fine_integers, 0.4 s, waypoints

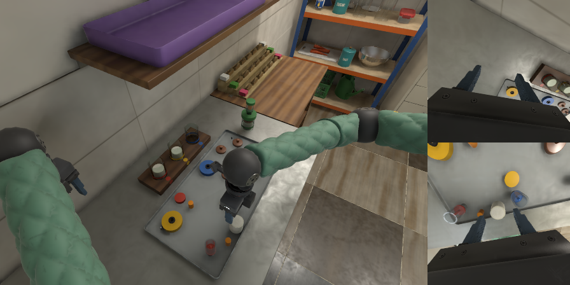R 719 -63 101, 1 0 -100, 1 -100 0, 62. L 1059 199 205, 1 0 -100, 18 -98 0, 75. Base. Camera 599 232 725, 37 -57 -73, -84 -54 -1
71856,-6340,10130,-31397,-109,-81,6157,105929,19888,20466,31271,2843,100,7483,0,0,0

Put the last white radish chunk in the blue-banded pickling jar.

70447,-5821,7627,-31480,-22,-18,6157,106000,19922,20442,31349,2729,0,7580,-20,-19,-5
